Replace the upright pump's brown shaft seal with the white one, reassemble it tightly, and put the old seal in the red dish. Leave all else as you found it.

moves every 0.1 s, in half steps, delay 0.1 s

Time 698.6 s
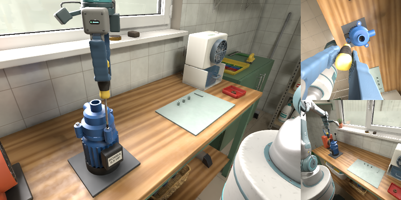C529 R471544356500600499487501599028e560452338

R498486499501476502500
R491486498502438501500
R484492496502400499500
R483496491500380500500
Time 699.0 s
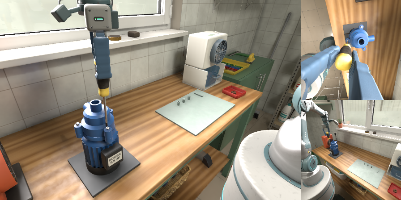C529 R469542356500600500447500585028e559452338

R484496488500378500500
R493496483501378502500
R496496480501378502500
R500496479500376500500
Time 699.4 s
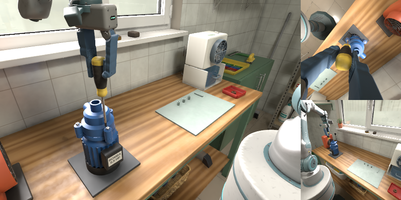C529 R466542353499600501401499513028e557453337

R502498479499376498500
R508498479499378498500
R513498481499378498500
R518496484500378500500
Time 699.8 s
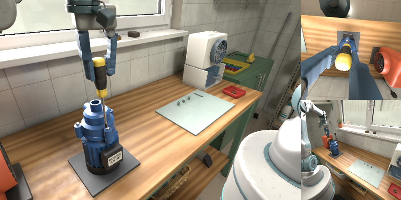C529 R466542349500600500421500439028e557453336

R519496486499378498500
R522496489499378498500
R524498495499376498500
R523498501499376498500
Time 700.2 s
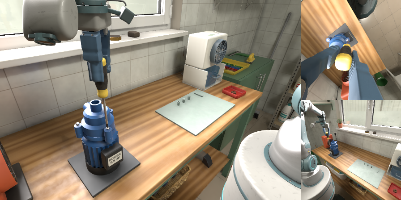C529 R470542347500600500498500400028e561451335

R522496504502376499500
R521496508502378499500
R518496511502378499500
R515498514502376499500
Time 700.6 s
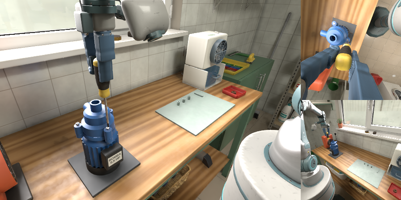C529 R474542349500600499583500445028e565450336

R511498516502378499500
R506498515502388499500
R501498510502404499500
R499498504502442499500
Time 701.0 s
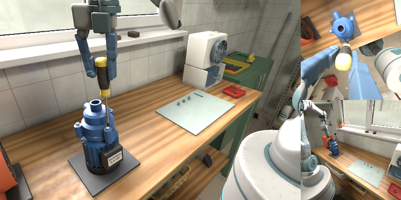C529 R475543352500600499598500522028e564450336

R502498499502478501500
hold
hold
R504502499
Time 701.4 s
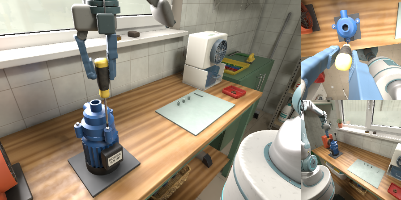C529 R475543352500600500595500532028e565450336

R502508499
R503506495500514500500
R503500491500536500500
R502500485500572500500
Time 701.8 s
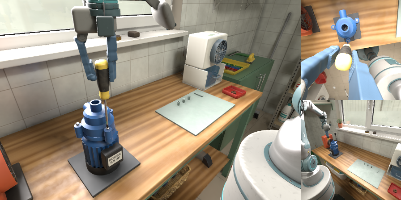C529 R474544352500600500597500525028e564450336

R499500482498602501500
R494500481498616501500
R491500484496618501500
R488500487496620501500
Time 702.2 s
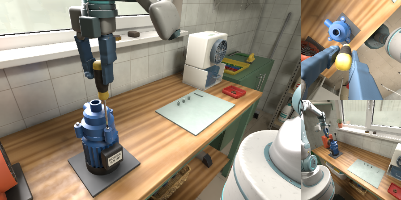C529 R473544349500600502589501454028e564450335

R485500492497620503500
R484500494497620503500
R483500499497618503500
R485500505497618505500
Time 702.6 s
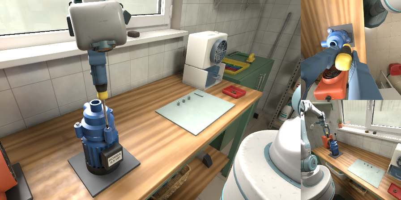C529 R470544347501600501522501402028e560451335

R486500508497620505500
R489500512497620505500
R489500514499620504500
R494500516501618504500
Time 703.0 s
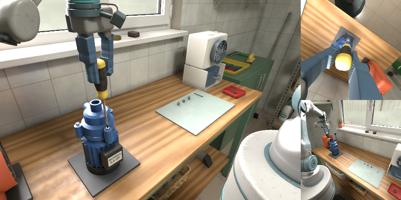C529 R466544350502600500432501427028e556453337

R497500518501618504500
R503500518501620504500
R508500519501620504500
R511500517503620503500
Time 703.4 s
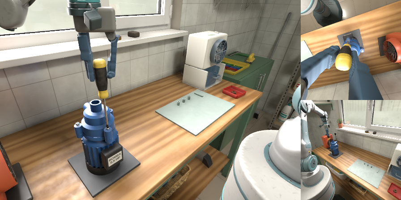C529 R466544353501600499400501493028e556453338

R513500515502620501500
R516500512502620501500
R519500509502620501500
R520500505502618501500
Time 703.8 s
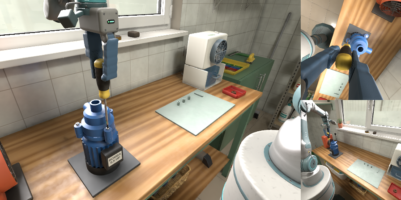C529 R469544356500600499439501579028e559452338

R516500499502610499500
R510500497502572499500
hold
hold
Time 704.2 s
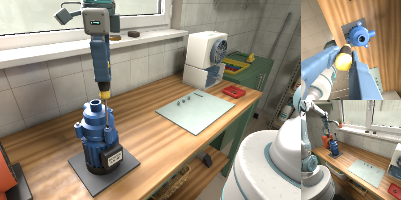C529 R471544356500600500487500599028e560451338

hold
R502492499501492502500
R500486500501476502500
R491486498501436502500
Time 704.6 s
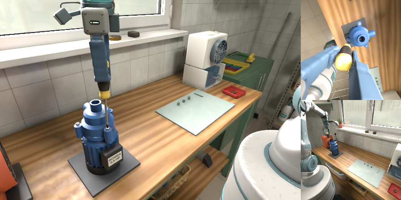C529 R470544356500600500483500599028e560452338

R484492496500400500500
R483496492500380500500
R486496487500378500500
R493496483501378502500
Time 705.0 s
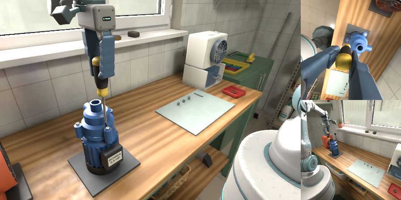C529 R467543355500600500422500563028e558453338

R496496480501378502500
R500496479500378500500
R502498479500378500500
R506498479499378498500
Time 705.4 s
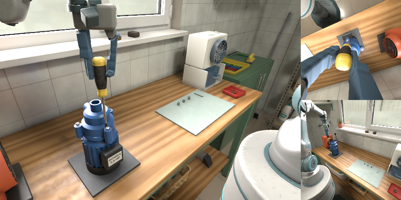C529 R466542351500600500402500479028e557453337

R513496481499376498500
R518496484499376498500
R521498486500378500500
R521498492500378500500
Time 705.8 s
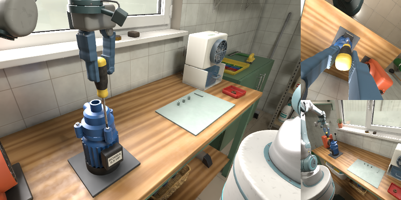C529 R468543348500600500455500411028e559452336

R522496496501376498500
R523496500501376498500
R522496504502378499500
R521498508502378499500
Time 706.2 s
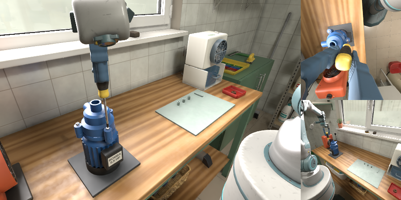C529 R472543347500600499542500409028e562450335

R518496511502376499500
R515498514501376498500
R511498516502378499500
R506498515502388499500
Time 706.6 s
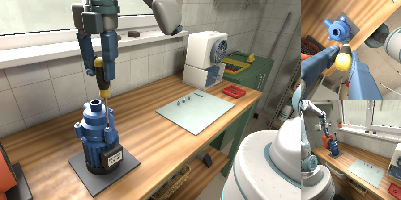C529 R475543350500600499597500476028e565450336

R503498510502404499500
R501498504502442499500
R500498500502478501500
hold
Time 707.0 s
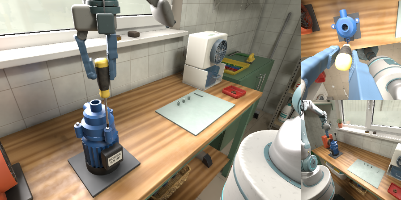C529 R474543352500600499595500531028e564450336

hold
R504504499
R504508499500502500500
R505506494500516500500
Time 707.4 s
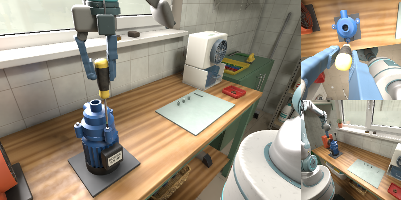C529 R474544352500600500595500532028e564450336

R503500491500536500500
R502500485500570500500
R499500482498600501500
R494500481498616501500
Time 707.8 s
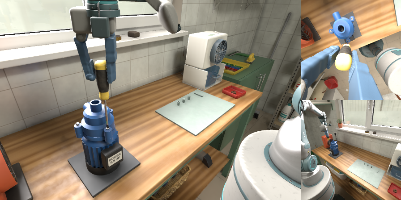C529 R474544350500600501600500496028e564450336

R491500484496620501500
R488500487496620501500
R487500491497620503500
R484500494497618503500
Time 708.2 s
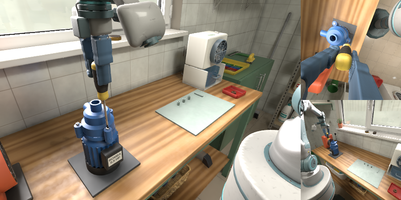C529 R472544348501600501561501421028e562451335

R483500499497618503500
R485500505497620505500
R486500508497620505500
R489500512499620504500
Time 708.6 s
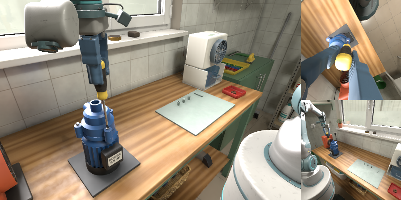C529 R468544348501600501480501402028e558452335

R489500514499620504500
R494500516501620504500
R499500517501620504500
R503500518501620504500
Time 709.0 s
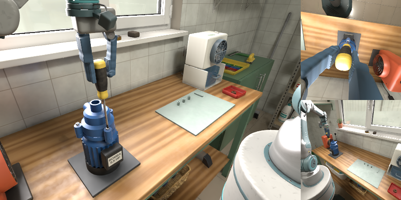C529 R466544351501600499412501452028e556453337

R508500519501620504500
R511500517503618503500
R513500515502618501500
R516500512502620501500
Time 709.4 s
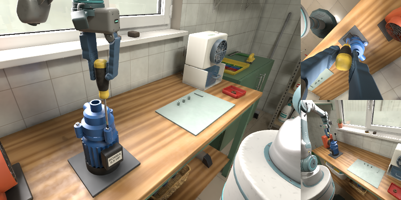C529 R467544355500600499406500535028e557453338

R519500509502620501500
R520500505502620499500
R516500499502612499500
R510500497502572499500
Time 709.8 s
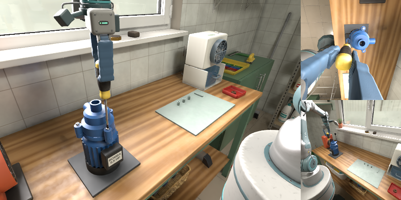C529 R470544356500600499475500597028e560452338

hold
R502500499500504500500
hold
R504500499501498502500
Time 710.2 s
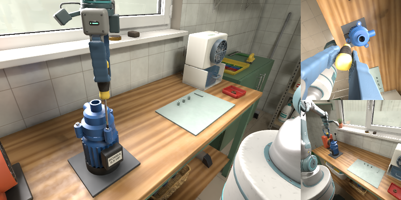C529 R471544356500600500487500599028e560452338

R502492499501490502500
R499486498500476500500
R491486498500438500500
R484492496500400500500
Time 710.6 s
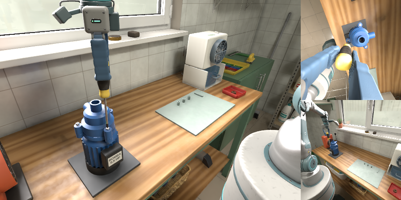C529 R470543356500600500475500597028e560451338

R483496492500380500500
R486496487501378502500
R493498483501378502500
R496496480501378502500
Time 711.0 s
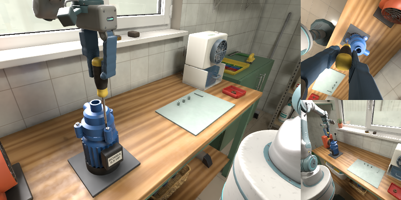C529 R466543354500600500406500534028e557453338

R500496479500378500500
R504496478500378500500
R509498481499378498500
R513496481499376498500
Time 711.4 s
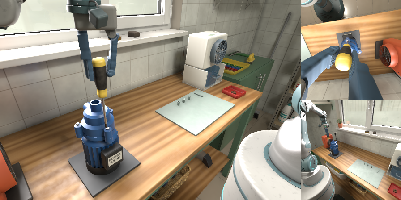C529 R466543350499600500414500448028e558452336

R516498485499376498500
R519496486500378500500
R522496491499378498500
R524496495501376498500
